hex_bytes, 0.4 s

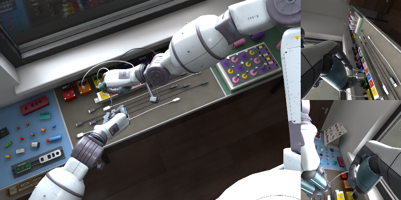R -156 1028 442, -35 94 2, -93 -35 8, 0, tips 24 50 134, 28 65 136, 9 56 79. L -150 1106 380, -23 68 69, -90 12 -42, 12, tips 21 -36 153, 23 -81 155, 9 -55 93. Base. Camera 1299, 0 93 37, 100 0 0

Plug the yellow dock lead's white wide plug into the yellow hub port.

800800800800800800FFF8008008008008008008008008007C87F98AD8017DE805FB68027D280080F83A801800800800800800800
